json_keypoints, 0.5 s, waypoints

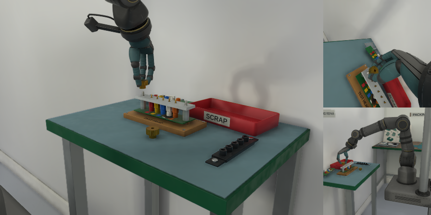R 490 146 89, 0 0 -100, 94 34 0, 19, tips 13 22 105, 21 53 106, 6 54 105. Base. Camera 39 -319 206, 72 64 -27, 67 -74 0
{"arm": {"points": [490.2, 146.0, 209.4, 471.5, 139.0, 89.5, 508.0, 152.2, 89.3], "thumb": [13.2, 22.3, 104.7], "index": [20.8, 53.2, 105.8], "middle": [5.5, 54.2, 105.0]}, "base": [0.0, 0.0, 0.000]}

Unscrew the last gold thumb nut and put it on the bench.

{"arm": {"points": [432.3, 131.4, 184.2, 420.3, 128.7, 64.3, 443.1, 135.4, 64.2], "thumb": [13.9, 32.6, 102.2], "index": [19.4, 46.4, 103.8], "middle": [5.4, 49.9, 103.5]}, "base": [0.1, -0.1, 0.000]}
